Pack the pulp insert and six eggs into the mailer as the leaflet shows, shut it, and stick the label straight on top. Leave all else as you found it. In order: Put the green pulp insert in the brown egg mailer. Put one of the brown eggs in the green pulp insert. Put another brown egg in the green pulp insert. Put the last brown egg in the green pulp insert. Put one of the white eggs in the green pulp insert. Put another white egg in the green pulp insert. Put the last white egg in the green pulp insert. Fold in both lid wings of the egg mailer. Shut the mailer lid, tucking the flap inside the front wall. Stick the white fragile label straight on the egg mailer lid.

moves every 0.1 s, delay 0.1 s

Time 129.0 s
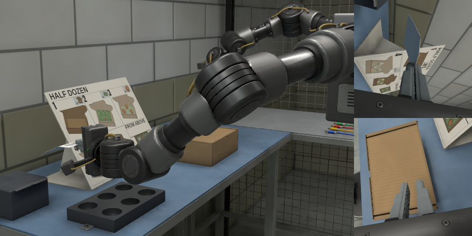C512 R523582658473582449412501548013e605501687 L441576528446508584493400505000e524531450

L543496540500504501500e501496498
L541499542500503501500e496499504
L539501543501503501500e492505510
L538503544e490508513
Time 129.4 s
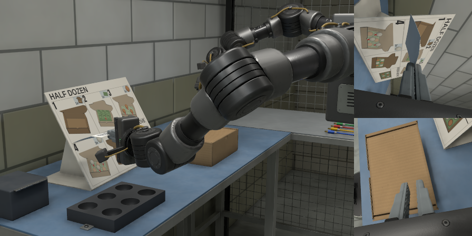C512 R523582658473582449412501548013e605501687 L460574546449507586494400505000e524529450

L538505544e487510518
L537505545501501501500
L537505544
L536505544501501501500
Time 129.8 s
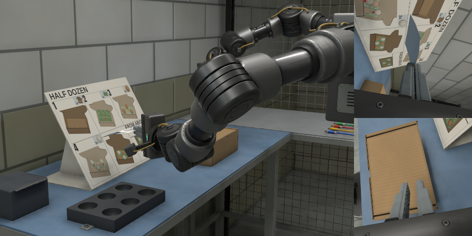C512 R523582658473582449412501548013e605501687 L473576562451506587495400504000e520533455

L537505544501500501500
L537505544e484525538
L537505544501499501500e485528543
L537504545501498501500e488532547
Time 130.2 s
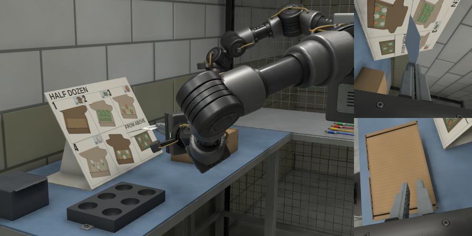C512 R523582658473582449412501548013e605501687 L487578580451504587496400503000e514542468

L537505544e494537549
L537504544501497501500e499542552
L536505544501497501500e505544556
L536504544501497501500e512547556
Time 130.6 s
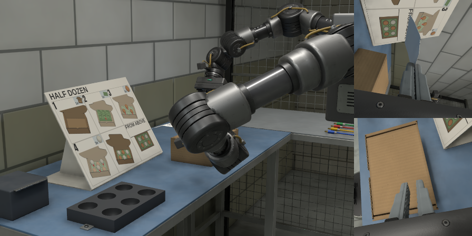C512 R523582659473582449412501548013e605501687 L504580600448503585497400502000e511560493

L536505544500496501500e524554552
L537505543500496501500e538561547
L536504543501496501500e549562543
L536504542501496501500e555557543
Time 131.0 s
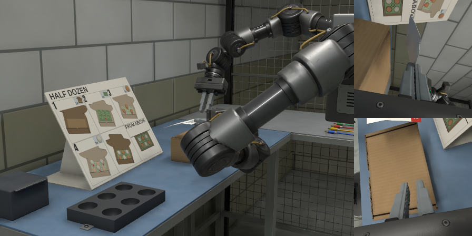C512 R523582659473582449412501548013e605501687 L518582618444502583498400501000e524583512

L536505543501495501500e560550546
L536505542501495501500e561539547
L527503532e548526535
L514501516500498501500e525512517
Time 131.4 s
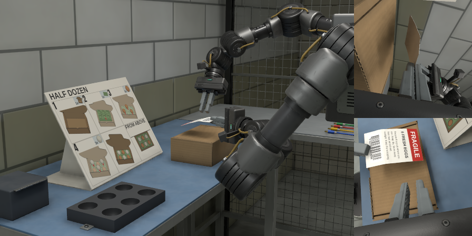C512 R523582659473582449412501548013e605501687 L530584633440501580499400500000e542597526

hold
hold
hold
R495505490 L501509498498501496500
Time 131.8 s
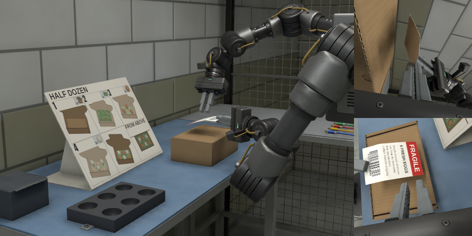C512 R523582658473582449412501548013e605501687 L534584637438500579500400500000e548600531

R490510480 L501518496496502491500
R486513472501500500500 L501520495494501488500
R485512471501500501500 L500516496494501488500
R486512473 L502510499495500490500
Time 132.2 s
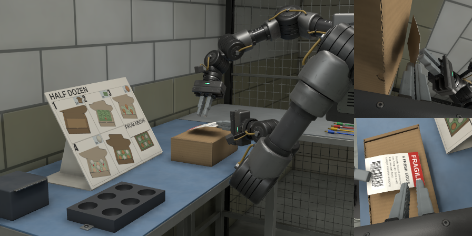C512 R519585652473582449412501548013e601503684 L534590636440510579490401505000e548600529

R488513477 L501506500496500493500
R492517485 L502503501
R497520493
R499518499
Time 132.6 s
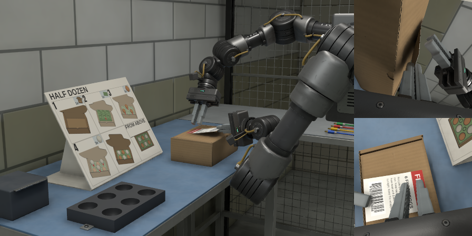C512 R515591643473582449412500547013e596508679 L534593635442520579480403510000e548600529

R501513500
R501507501
hold
hold
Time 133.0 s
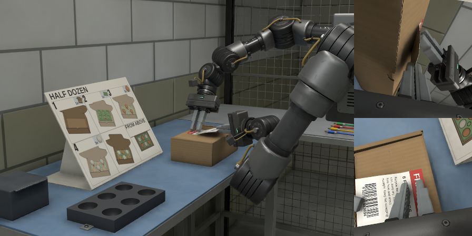C512 R514595642472582449412499548013e595511678 L534593635441520578480403511000e548600529

hold
L501500500500500500512
hold
hold
hold
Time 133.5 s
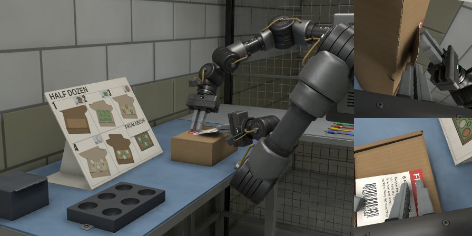C512 R514595642472581449412499548013e595511679 L534593635441520578480403511012e548600529

hold
hold
hold
L506498491
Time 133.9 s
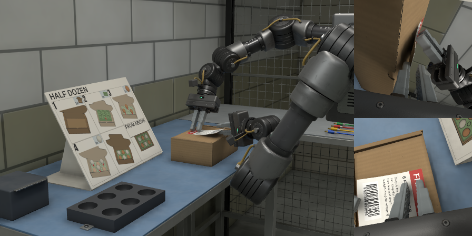C512 R514595642472581449412499548013e595511679 L535593635442520579480403511012e548600529

L512495482e515510489
L510492476500503500500e511510478
R501503500 L501489476500505500500e493501471
R502496500 L491488478500508500500
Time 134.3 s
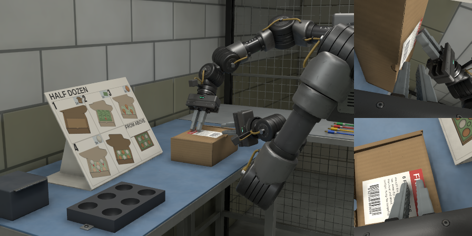C512 R514595642472581449412499548013e595511679 L538590628444521580480403511012e551603521

R505490498 L486487480501509500500
R515489492 L485487480501510500500
R525494487 L486486479500511500500
R523505488 L486486480500511500500
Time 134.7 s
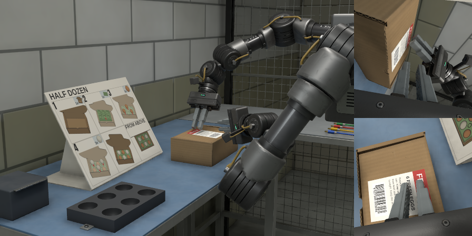C512 R518592640472582450412499548013e598507682 L533585620454520586482402513012e532590505

R513512494 L487488481500510500500
R504514498 L491493487499507500500
R500510500
hold
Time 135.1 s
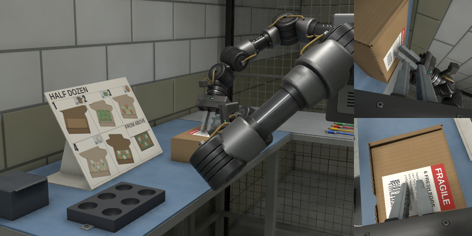C512 R523596638472582450412499548012e600509684 L529581613463520591484402515012e521577495

R501504500 L500501501
R501497500
R504489498
R515488492
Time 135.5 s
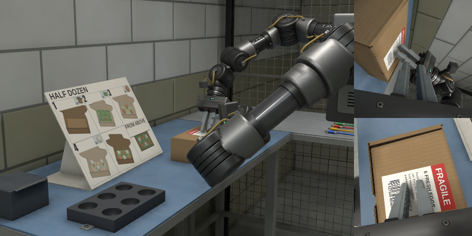C512 R523596638472582450412499548013e600509684 L529581613464521591484403516012e520576494

R526495486
R524505487
R512511494
R503512498
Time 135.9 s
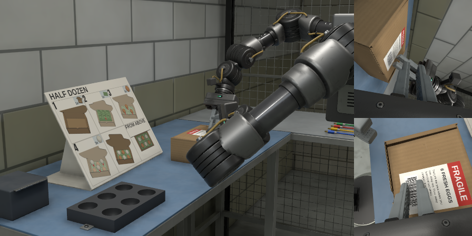C512 R531593634472582450412499548013e604506687 L529581613464520591484403516012e520576494

R500510500
hold
hold
R500506500
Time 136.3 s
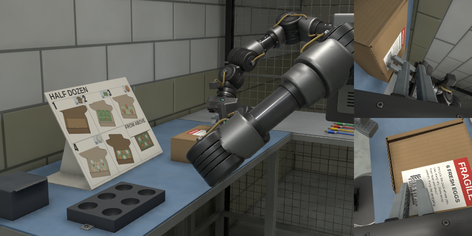C512 R531596634471582450412499548013e604508688 L529581613464520591484403516012e520576494

hold
hold
R500490500 L497496497500502500540
R500476501500500499540 L494493493500504500540
R501465506500500500540 L492490490500505500540
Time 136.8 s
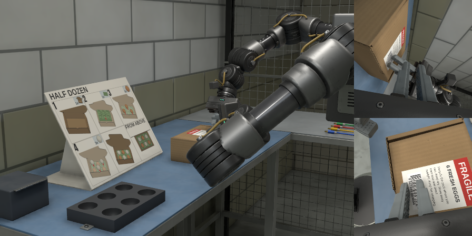C512 R531594634472582450412499548013e605505688 L528580613465520592484403516022e518572492

R505466511500499499540 L494490489500505500540
R506467515500499500540 L495489490500505500540
R505468516500500500540 L495490491500505500540
R505469516500500500540e514477504 L493490491500506499538
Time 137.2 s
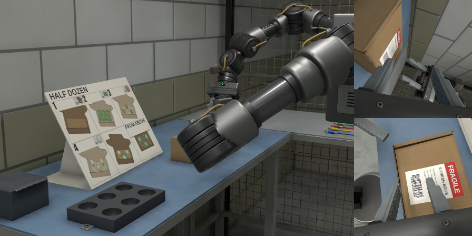C512 R533580638472582449412499547058e610496690 L526576608471520594485402516079e514561485

R505471515500500499540 L493491491500506499500
R504481509500500500530 L493490490500505500500
R502493503500500500500 L495491491500505500500
R500500501 L496494494
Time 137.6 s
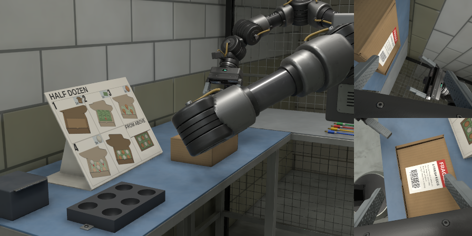C512 R534571643472582450412499547108e614490691 L523573605477520595486403517110e512554480

hold
hold
hold
hold
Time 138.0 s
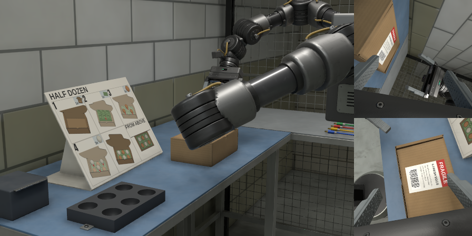C512 R534571643472582450412500547110e614490691 L522571604480520596486403518110e512550477

hold
hold
L501499500
hold
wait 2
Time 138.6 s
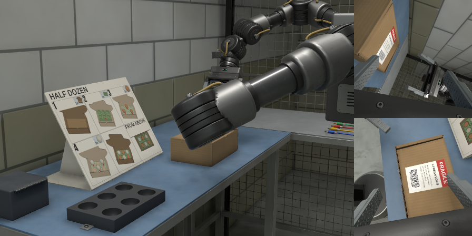C512 R534571643472582450412499547110e614490691 L522571604480520596486403518110e512550477

hold
hold
hold
hold
